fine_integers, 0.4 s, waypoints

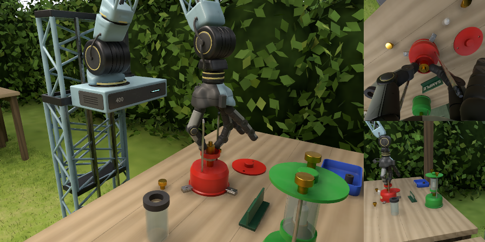R 563 -73 140, 0 0 -100, 59 81 0, 24, tips 0 -26 176, 30 123 159, 0 22 179, -30 124 157. Camera 876 -686 426, -53 79 -31, 83 56 0
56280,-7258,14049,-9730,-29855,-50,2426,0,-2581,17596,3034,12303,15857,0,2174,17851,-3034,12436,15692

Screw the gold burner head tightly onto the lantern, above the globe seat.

56365,-7237,13985,-18850,-25064,3,550,0,289,16281,3034,11403,16643,0,-1997,15481,-3034,11555,16376
